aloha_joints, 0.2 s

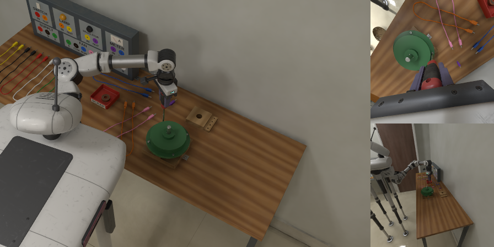R joints -35 113 76 102 65 97 -29, 671 -168 219, 0 0 -100, 67 74 0, 32. Torso joints 552. Base. Camera -461 -525 1569, 61 14 -78, 32 -94 8
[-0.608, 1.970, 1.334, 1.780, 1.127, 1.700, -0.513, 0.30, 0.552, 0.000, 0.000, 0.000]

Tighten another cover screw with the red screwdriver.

[-0.607, 1.983, 1.343, 1.775, 1.118, 1.691, -1.057, 0.01, 0.552, 0.000, 0.000, 0.000]
